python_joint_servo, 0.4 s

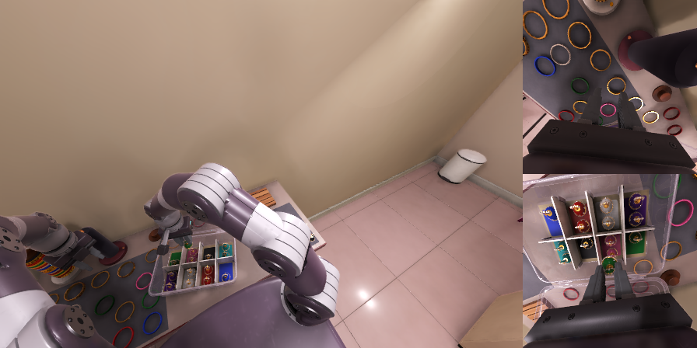R joints -39 33 17 85 -1 46 53, 406 90 979, -1 -2 -100, 23 97 -2, 19. L joints 26 31 19 83 0 47 -161, 465 383 989, -1 0 -100, 71 -71 0, 30. Torso joints 738. Base. Camera 16 -34 1618, 64 -32 -70, -44 -90 0
right.servo_j([-0.684, 0.572, 0.300, 1.485, -0.017, 0.799, 0.932])
right.gripper.move(0.019)
left.servo_j([0.446, 0.541, 0.334, 1.446, -0.001, 0.824, -2.803])
left.gripper.move(0.030)
torso.move(0.738)
base.move(0.000, 0.000, 0.000)

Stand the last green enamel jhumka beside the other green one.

right.servo_j([-0.738, 0.768, 0.206, 1.234, -0.005, 0.938, 1.039])
right.gripper.move(0.000)
left.servo_j([0.445, 0.540, 0.334, 1.447, -0.001, 0.825, -2.803])
